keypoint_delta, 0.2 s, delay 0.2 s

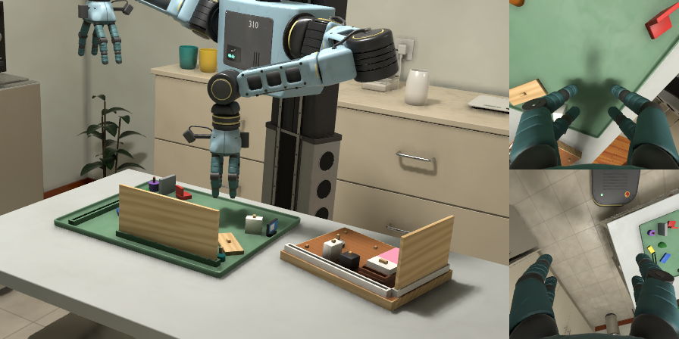R -374 283 1750, 0 100 0, 63 0 -78, 112, tips 19 -66 131, 19 66 131, -19 66 131, -19 -66 131. L -32 501 1423, 4 100 -1, 5 1 100, 43, tips 18 30 131, 19 -30 131, -19 -29 131, -19 29 131. Base. Camera 577, 2 31 95, 100 -6 0

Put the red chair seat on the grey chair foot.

R499500500501501501501500501 L425507582539500469455501519t500500500i500500500m500500500r500500500 B500500500
